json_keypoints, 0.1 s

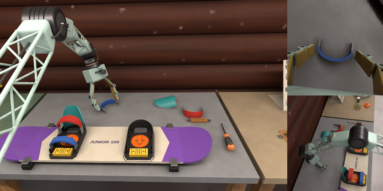R 978 -73 27, -21 -28 -94, -79 61 0, 142. Camera -93 -367 717, 86 5 -51, 4 -100 -3
{"arm": {"points": [1003.2, -39.1, 139.8, 1041.9, -121.9, 27.6, 913.4, -23.8, 27.3]}}

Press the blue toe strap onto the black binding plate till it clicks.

{"arm": {"points": [1002.9, -39.9, 140.1, 1027.6, -111.0, 27.5, 927.8, -34.7, 27.5]}}
